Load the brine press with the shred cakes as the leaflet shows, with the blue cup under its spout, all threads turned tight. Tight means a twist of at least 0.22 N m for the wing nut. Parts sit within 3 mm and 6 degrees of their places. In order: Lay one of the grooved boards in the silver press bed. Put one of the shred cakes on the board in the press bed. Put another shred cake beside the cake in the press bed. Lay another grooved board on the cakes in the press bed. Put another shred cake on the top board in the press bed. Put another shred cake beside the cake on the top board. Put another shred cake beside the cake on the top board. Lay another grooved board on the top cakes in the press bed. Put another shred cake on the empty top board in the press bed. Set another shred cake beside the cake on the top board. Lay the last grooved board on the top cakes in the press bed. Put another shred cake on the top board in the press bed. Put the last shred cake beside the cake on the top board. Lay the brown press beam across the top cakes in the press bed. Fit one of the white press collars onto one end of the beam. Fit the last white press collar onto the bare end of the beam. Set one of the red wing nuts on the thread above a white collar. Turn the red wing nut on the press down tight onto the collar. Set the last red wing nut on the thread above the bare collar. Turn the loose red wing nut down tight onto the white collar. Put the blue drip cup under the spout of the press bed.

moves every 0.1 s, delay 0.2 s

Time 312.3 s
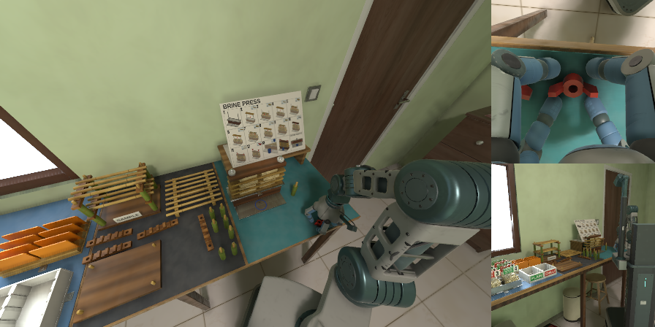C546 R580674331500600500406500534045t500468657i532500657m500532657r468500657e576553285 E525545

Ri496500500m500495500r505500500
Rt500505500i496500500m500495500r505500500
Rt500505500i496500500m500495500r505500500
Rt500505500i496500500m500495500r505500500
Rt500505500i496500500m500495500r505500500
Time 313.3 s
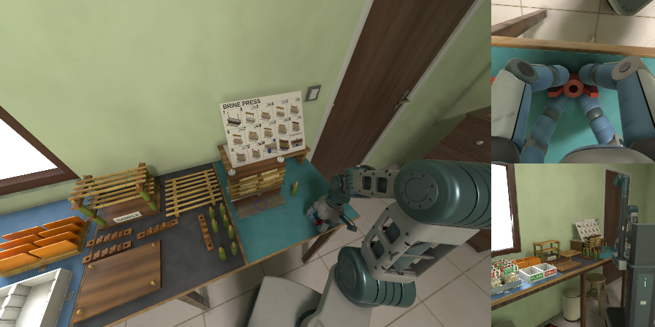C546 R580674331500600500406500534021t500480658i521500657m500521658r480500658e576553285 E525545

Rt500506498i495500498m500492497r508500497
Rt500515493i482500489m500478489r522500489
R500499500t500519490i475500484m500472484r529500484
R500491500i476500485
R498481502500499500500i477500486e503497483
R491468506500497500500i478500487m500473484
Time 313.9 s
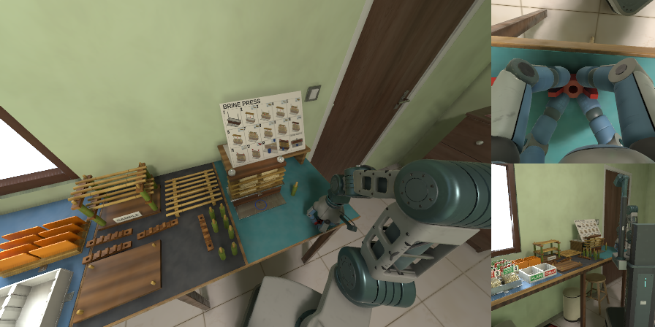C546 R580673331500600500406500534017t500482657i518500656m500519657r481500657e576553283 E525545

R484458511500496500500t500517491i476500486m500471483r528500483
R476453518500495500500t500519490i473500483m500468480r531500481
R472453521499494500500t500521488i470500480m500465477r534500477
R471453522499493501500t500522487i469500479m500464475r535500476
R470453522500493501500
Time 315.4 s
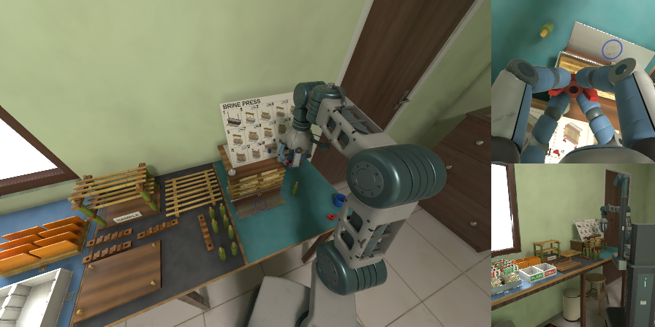C546 R541614372500600499400500507016t500483656i517500656m500519657r482500657e556557303 E525545

R494503515e487505512
R497506505i470501480m501464475r535501475e498502503
Rt500520488i472501482m501466477r533501477e503501499
R502502499t500515492i479501488m501473484r526501484
Ri479501488m501473483r526501484
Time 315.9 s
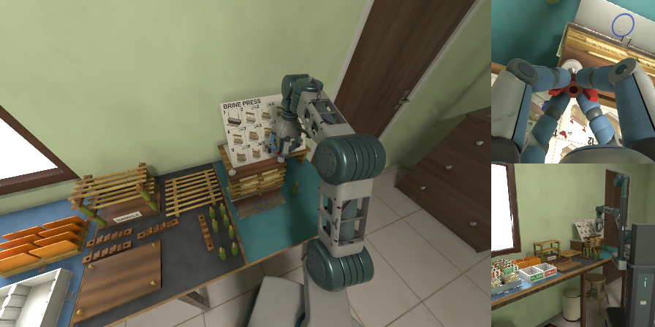C546 R538615380500600499400500507016t500483656i517500656m500519657r482500657e552560310 E525545

Ri479501488m501472483r526501484
Ri479501488m501472483r526501484e503502501
R500501501501501500500i479501488m501472483r526501484
R500503502500503500500i479501488m501472483r527501484
R500504502500506500500i479501489m501472483r527501484e503503504
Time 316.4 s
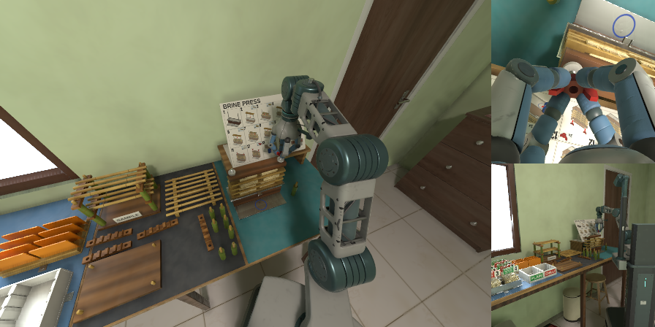C546 R538615380500600500400500507017t500483656i518500656m500519657r482500657e553560310 E525545

R500503501500509500500i480501489m502472483r527501484e504504503
R501502500500510500500i479501489m502472483r527501484
R500503500500510500500t500515493i479501489m502472483r527501484e502502502
R499504500500510500500t500516492i478501487m502470481r528501482
R500503501500510500500t500518490i474501484m502467478r531501479e500502502
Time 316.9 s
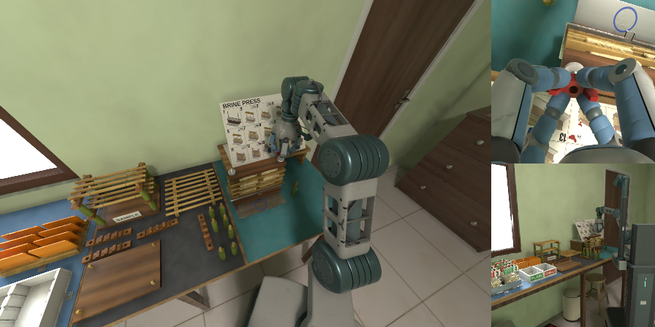C546 R538616380500600500402500521017t500483656i518500656m500519657r482500657e554561311 E525545

R500501501500507500500i475502485m502468479r531501480e498503504
R500501501t500516491i478502487m502471481r528502482
R500501500501500500500t500518490i475502485m502468479r531502480
Rt500520488i472502482m502464475r534501476
Rt501522488i470502481m502463474r536501475
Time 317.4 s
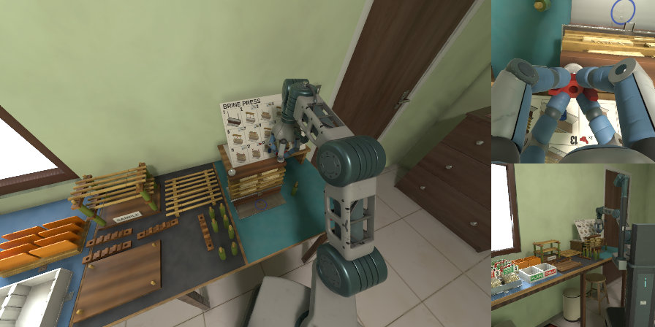C546 R537618380500600500405500532017t500483656i518500656m500519657r482500657e553562311 E525545

Rt501519489i473502483m502466476r533502477
R500503501t501514493i480502489m502472483r527502484
R500506501500501500500i480502489m502472483r527502484
R500505501500514500500t501517491i477502487m502469480r530502481
R500503502500529501500t501520489i473502484m502466477r533502478
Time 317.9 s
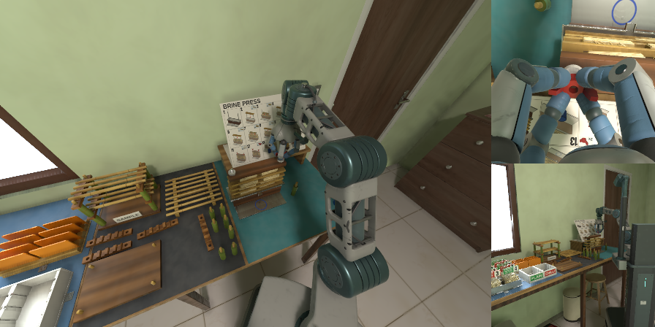C546 R537619380500600500406500535017t500483657i518500656m500518657r482500657e554563312 E525545

R500503502500536500500t501522488i470502481m502463474r536502475e492504504
R500503502500537500500i470502481m502463474r536502475
R500503502499538500500t501521488i470502481m502463474r536502475
R500503502499537500500i470502481m502464474r535502475
R500503502500525500500t501521488i470502481m502463474r535502475
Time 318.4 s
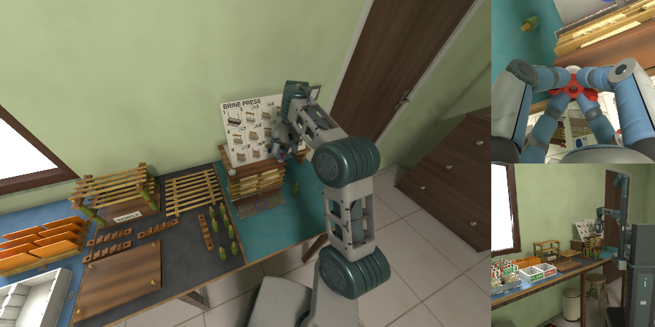C546 R537619380499600500447499585016t500483657i518500656m500518657r483500657e551564313 E525545

Ri470502481m503464474r535502475
Rt501521488i471502481m503464474r535502475
Rt501521488i470502481m503463474r535502475
Rt501521488i471502481m503463474r535502475
Rt501517491i476501486m502469480r530501481
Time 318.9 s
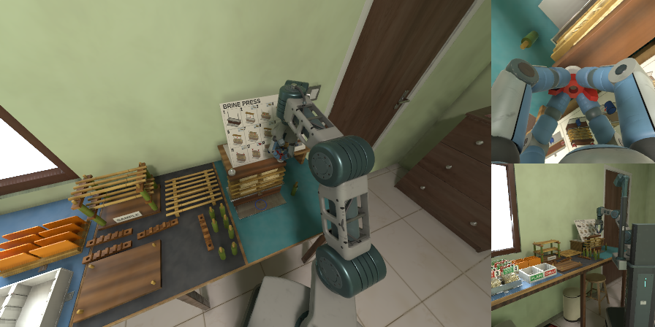C546 R538619380499600501460499592016t500483657i518500656m500518657r482500657e550564313 E525545

Rt500507497i490501495m501488494r512501494
Rt500499500i501500500m500501500r499500500
Rt500497500i503500500m500503500r497500500
Rt500495500i505500500m500505500r495500500
Rt500484500i516500500m500516500r484500500
Rt500469499i530500500m500528500r472500500
Rt500471499i523500500m500523500r477500500
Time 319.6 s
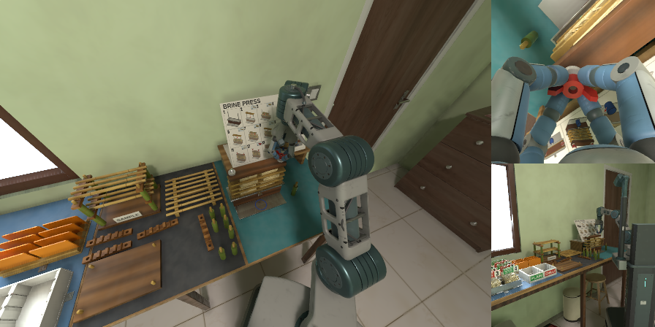C546 R538620380500600501460499592030t500475657i524500657m500525657r476500657e550564313 E525545

Rt500486500i514500500m500514500
Rt500499501
Rt500504501
hold
hold
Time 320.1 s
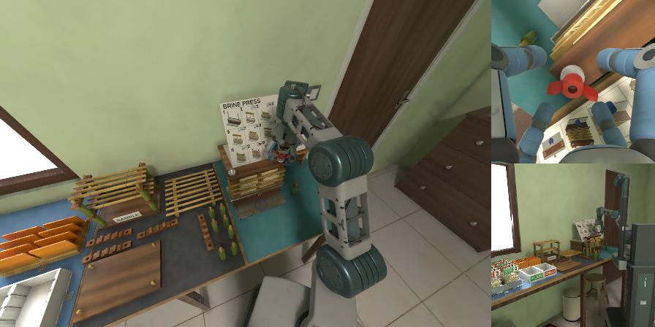C546 R538620380499600501460499592076t500452657i547500657m500547657r453500657e550564313 E525545

hold
hold
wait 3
R502499499
R517497492
R533496484
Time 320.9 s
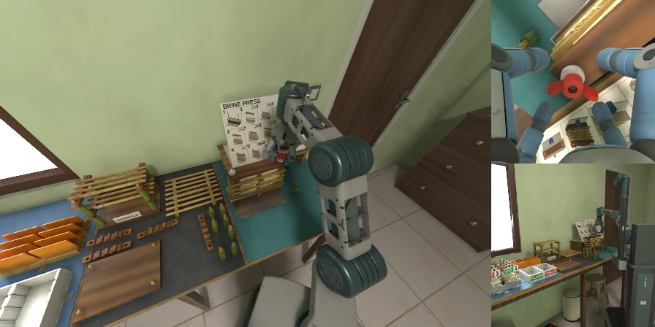C546 R538620380499600501460499592075t500453657i547500657m500547657r453500657e550564313 E525545

R532496475
R517498468499500500500
R497500468
R485501473
R476501485
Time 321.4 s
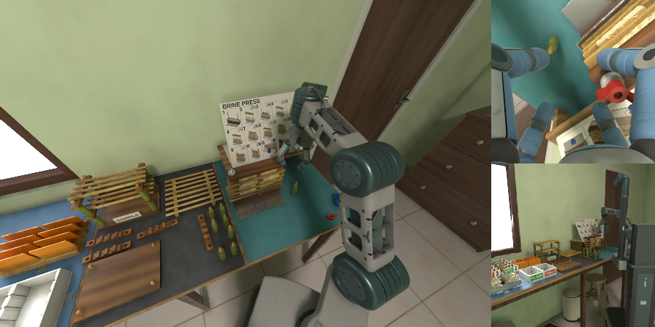C546 R548618367500600501460499592075t500453657i547500657m500548658r453500657e561562303 E525545

R470501497
R472501512
R481501524
R498501530
R513501527
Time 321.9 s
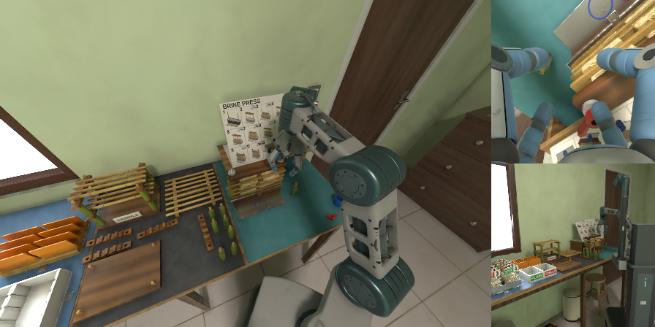C546 R537618367500600500461500592072t500453657i547500657m500545657r453500657e554562305 E525545

R525500515m500503500
R530499502m500503500
R526499488
R517499476
R502500471e509500482
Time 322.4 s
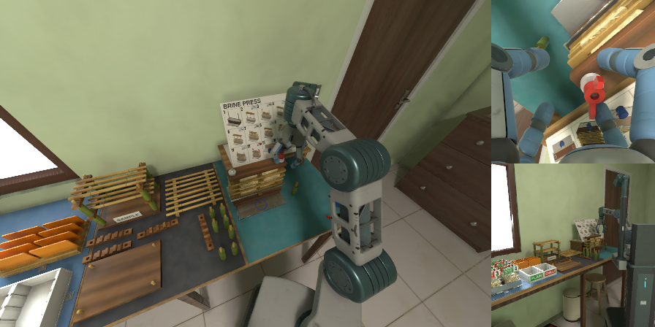C546 R546619374500600500460500592077t500453657i547500657m500549657r453500657e558563307 E525545

R487500473m500496500
R475501485m500495500
R470501497m500496500
R473501512m500497500
R480501524
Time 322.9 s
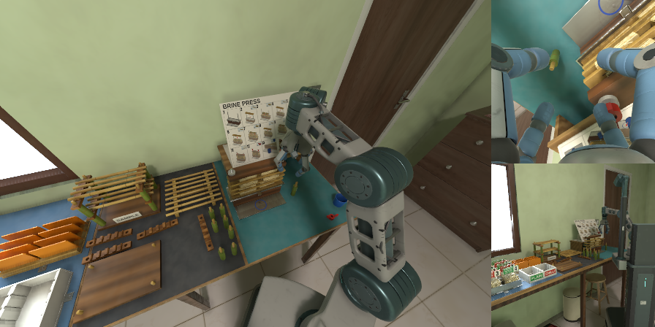C546 R542619364500600501461499592075t500453657i547500657m500547658r453500657e558563302 E525545

R496501529m500502500
R513501527m500504500
R526500515
R530499502m500504500
R526499488
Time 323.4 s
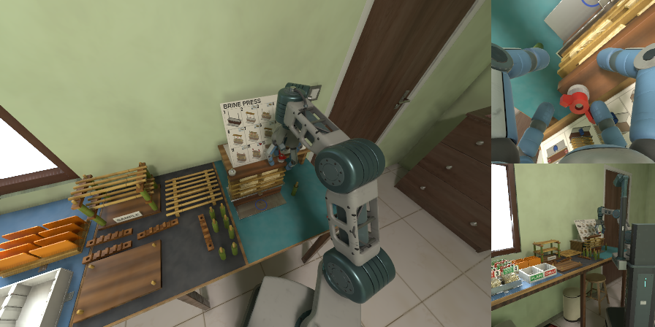C546 R540619375500600499460501592073t500453657i547500657m500545657r453500657e554563310 E525545

R517500476m500501500
R502500471
R487500473m500497500
R475501484m500495500
R469501497m500495500
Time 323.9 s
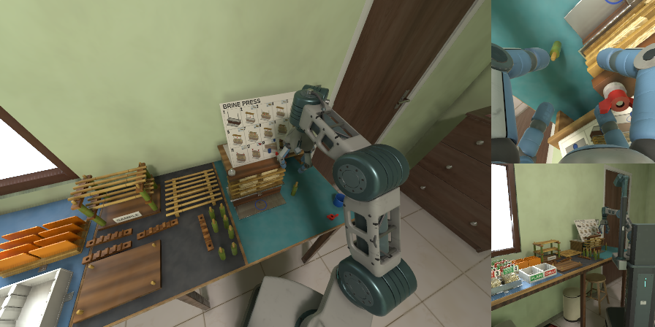C546 R546619365500600501461499592079t500453657i547500657m500551657r453500657e561563302 E525545

R472501513
R481501524
R497501529m500502501
R513500527m500503501
R525499515m500504501
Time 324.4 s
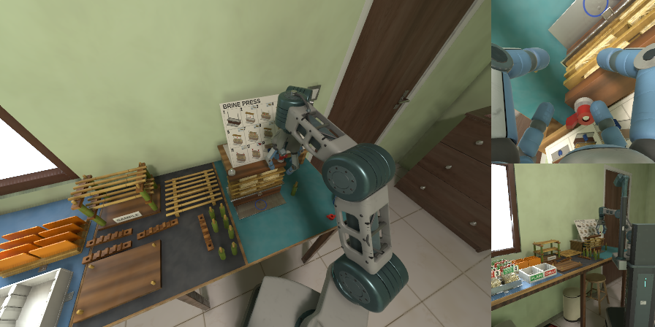C546 R536619371500600499460500592072t500453657i547500657m500544657r453500657e553563308 E525545

R530499502
R526500487m500503500
R517500476
R502500471
R487500473m500496499
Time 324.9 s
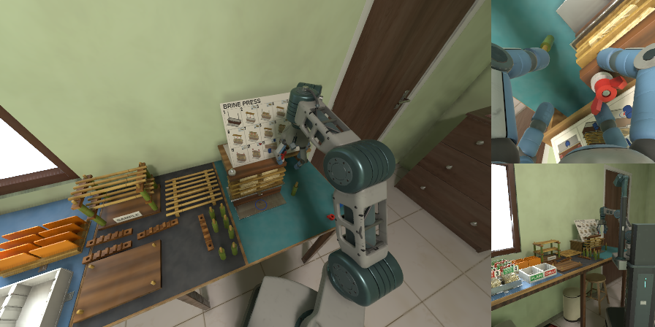C546 R547619372500600500460500592078t500453657i547500657m500550658r453500657e560563305 E525545

R475500485
R469500497m500495499
R472501512m500496499
R481501524m500499500
R497501529
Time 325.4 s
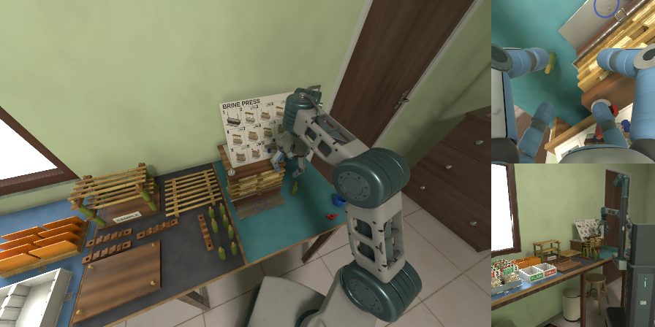C546 R539619364500600500461500592073t500453657i547500657m500545657r453500657e556563303 E525545

R511501528m500504501
R510500525m500504501
R500499522m500505501
R495499513
R497499504m500501500
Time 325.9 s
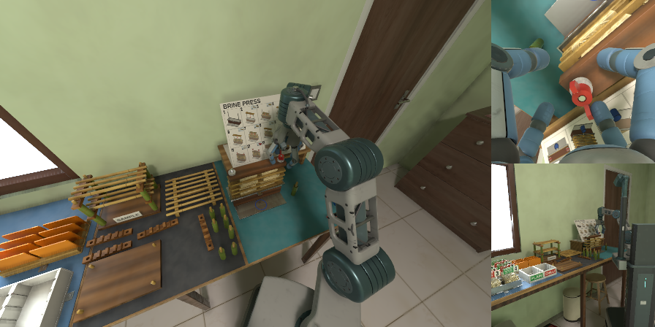C546 R538620378499600499460500592074t500453657i547500657m500546657r453500657e550564313 E525545

hold
hold
hold
R500500500
hold
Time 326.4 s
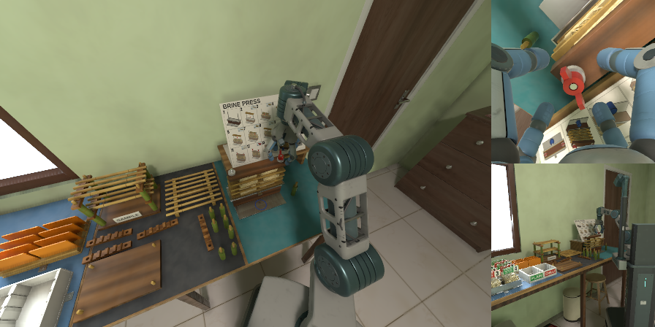C546 R537620380500600500460500592075t500453657i547500657m500547657r453500657e550563313 E525545

hold
hold
hold
R501501500500477500500t500505500i496500500m500495500r505500500
R500502500500458500500
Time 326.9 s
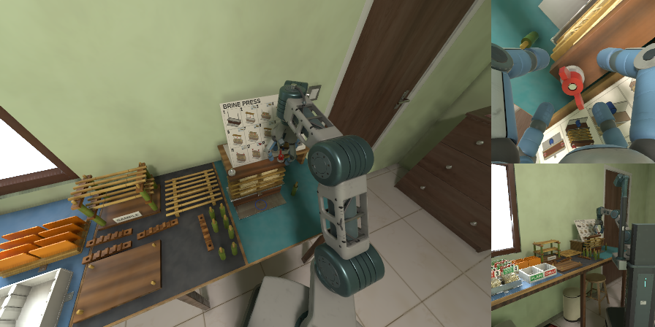C546 R537620380500600500457500590075t500453657i547500657m500547657r453500657e550564313 E525545

R501501500500468500500t500505500m500495500
R500500500500488500500t500505500i496500500m500495500r505500500
Rt500505500i496500500m500495500r505500500
Rt500505500i496500500m500495500
Rt500505500i496500500m500495500r504500500
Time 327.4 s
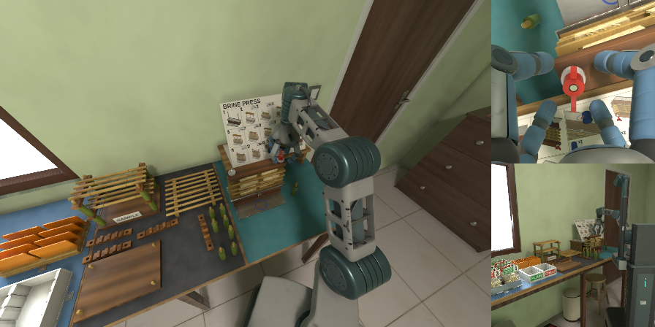C546 R538620380500600500426500568060t500461657i542500657m500540657r460500657e553564312 E525545

Rt500505500i496500500m500495500r504500500
Rt500505500i496500500m500495500r504500500
Rt500505500i496500500m500495500r504500500
Rt500505500i496500500m500495500r504500500
Rt500505500m500495500r504500500
